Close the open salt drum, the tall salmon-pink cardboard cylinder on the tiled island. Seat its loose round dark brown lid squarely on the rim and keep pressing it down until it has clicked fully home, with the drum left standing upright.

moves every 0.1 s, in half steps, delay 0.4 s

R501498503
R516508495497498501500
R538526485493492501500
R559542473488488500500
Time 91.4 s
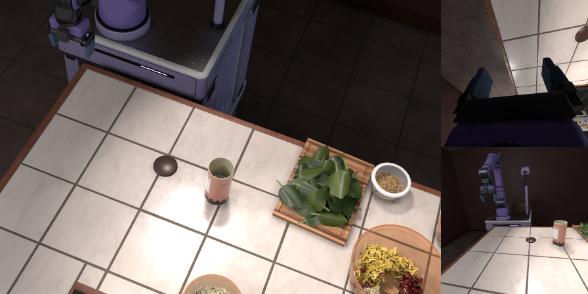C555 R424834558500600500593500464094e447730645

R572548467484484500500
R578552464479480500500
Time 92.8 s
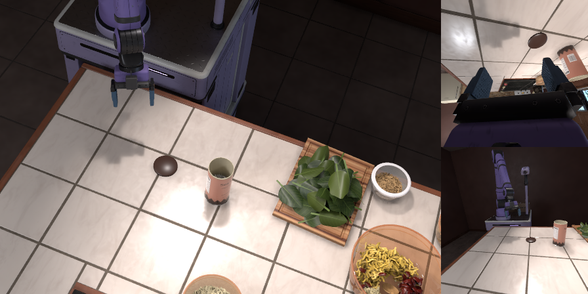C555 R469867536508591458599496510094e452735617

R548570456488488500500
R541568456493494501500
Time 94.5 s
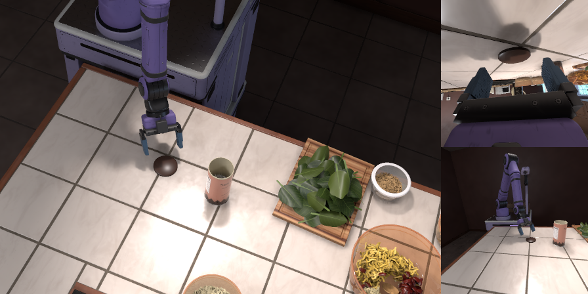C555 R490895517517581444596500529094e477757583

R509514468
R513522457
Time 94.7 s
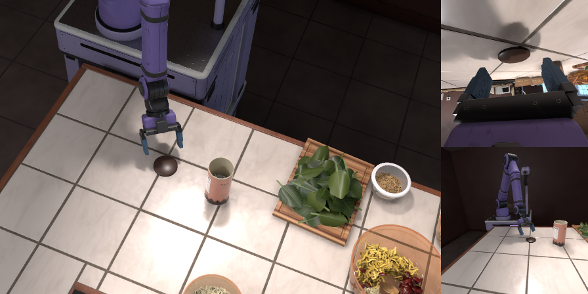C555 R490895518517581444596500529094e477757583

R514526455
R510526466
R505518482
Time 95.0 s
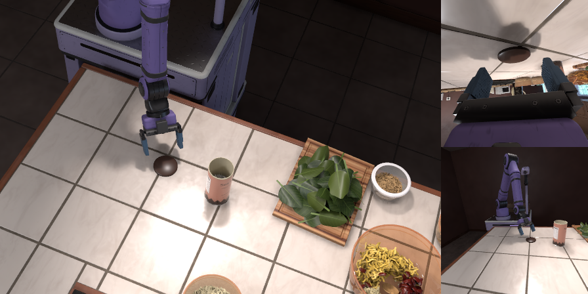C555 R490896516517581444596500529094e477758582

R504508493
hold
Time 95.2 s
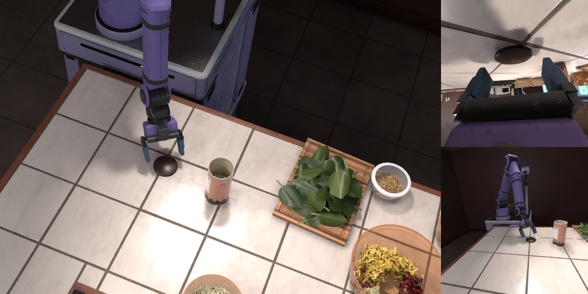C555 R492898511517581444596500529094e478761578

hold
R499498502500500500477
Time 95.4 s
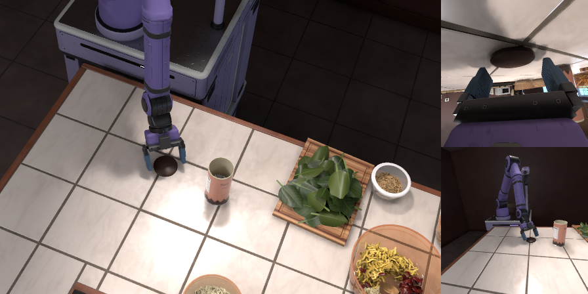C555 R493902507517581444596500529094e479765575

hold
hold
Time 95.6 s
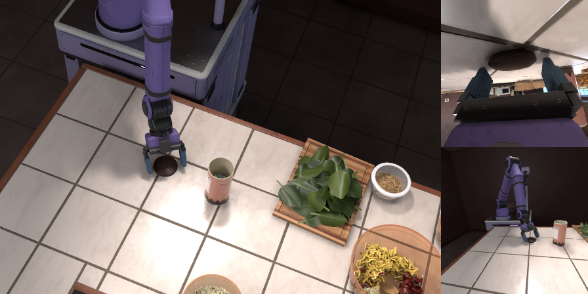C555 R493903506517581444596500529094e479766574

R501498503500500500496
hold
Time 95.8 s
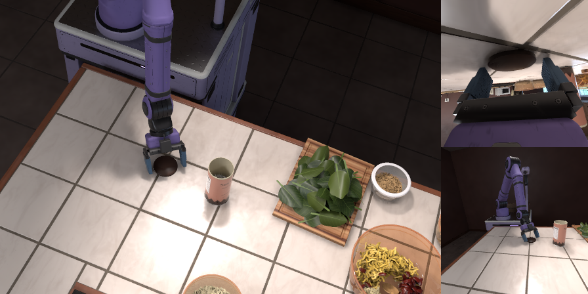C555 R493903506517581444596500529094e479766574

hold
hold
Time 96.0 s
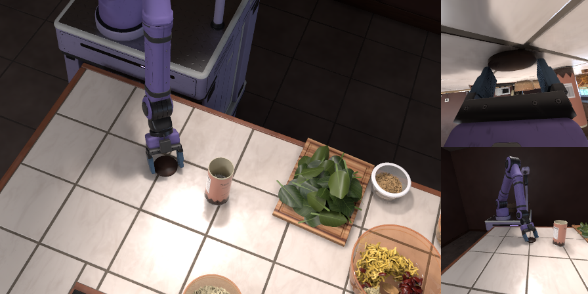C555 R493903506517581444596500529074e479766573

hold
R502470501499500502504
R504438500
R515414494500496500500
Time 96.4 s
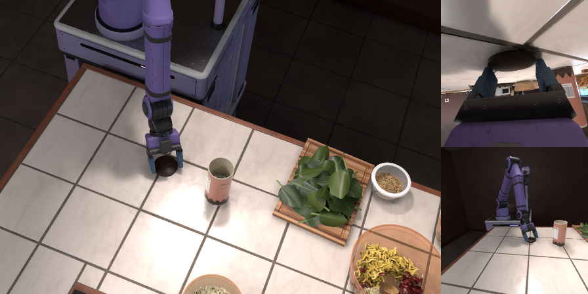C555 R493903506517581444596500529073e479766573

R525402489500492500500
R535398483500490500500
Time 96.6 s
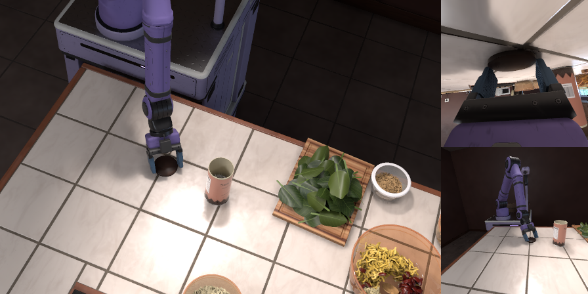C555 R493903506517581444596500529073e479766573

R545398477500490500500
R551402471500490500500
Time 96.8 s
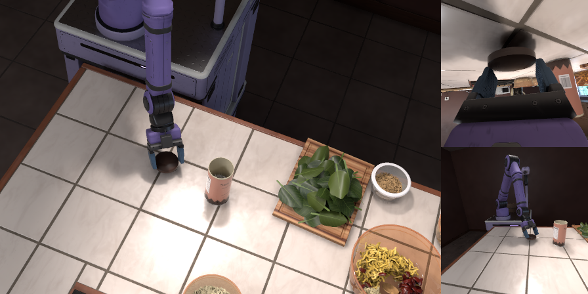C555 R494895506517581444595501530073e478762578

R559410469498488499500
R569422463498488499500
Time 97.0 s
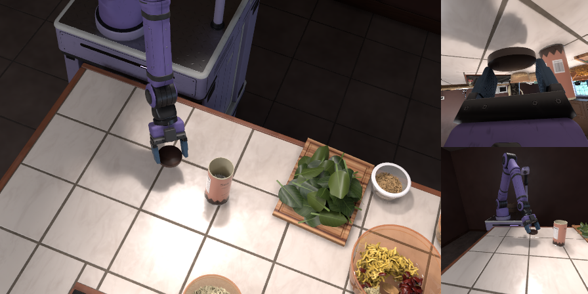C555 R498884504519581445594501533073e474756583

R579440457500490500500
R587464452500494500500
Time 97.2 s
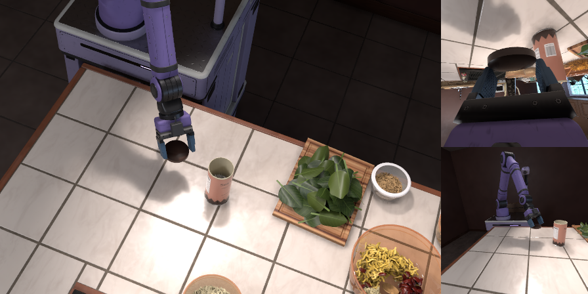C555 R503873501521581446593501537073e471752588

R583484455498496499500
R566498464
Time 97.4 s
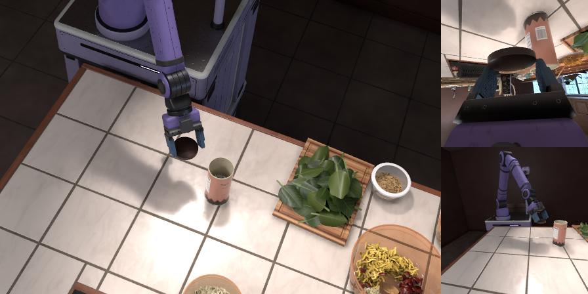C555 R509864497524581446591500541073e468749591

R550506473
R532514484
